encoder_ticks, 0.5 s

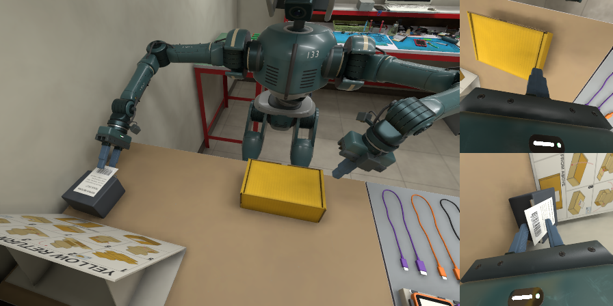R joints 91 86 -106 89 -91 17 -87, 557 -535 85, 85 4 -53, 53 -1 85, 36. L joints 103 49 -95 99 -68 79 -131, 472 167 153, 0 -34 -94, -2 94 -34, 0. Torso joints 305. Base. Camera 901 -9 606, -68 -20 -71, -26 97 -2
3082,3025,839,3058,1016,2239,1061,36,3217,2609,969,3169,1277,2944,560,0,305,0,0,2048

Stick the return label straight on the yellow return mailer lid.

3090,3034,848,3067,1013,2256,1062,0,3217,2609,969,3169,1277,2944,560,0,305,0,0,2048
